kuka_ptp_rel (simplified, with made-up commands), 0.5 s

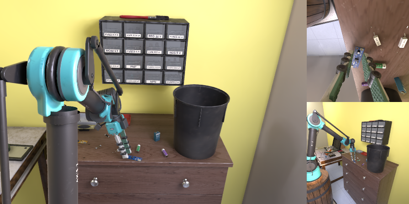R joints 10 15 127 -18 94 -77, 703 -206 28, -13 -29 -95, 91 -41 0, 24. Camera -183 -174 680, 90 -14 -42, -14 -99 4

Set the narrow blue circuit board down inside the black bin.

PTP_REL {A1 0.18, A2 0.01, A3 0.06, A4 0.23, A5 -0.09, A6 -0.17}
GRIP(0.0)
